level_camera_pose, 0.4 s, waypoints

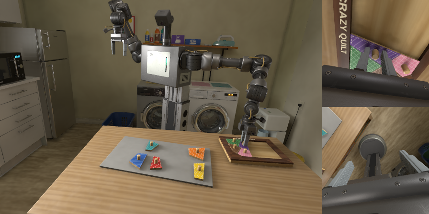R -270 70 1264, 0 100 0, -75 0 66, 110. L 490 501 921, 0 100 0, -6 0 -100, 27. Base. Camera 543, 1 32 95, 100 -5 0
R432517566500600500425500566110 L623625480500600500494500400027 B500500500

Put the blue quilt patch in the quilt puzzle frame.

L620617479500600500495500400036
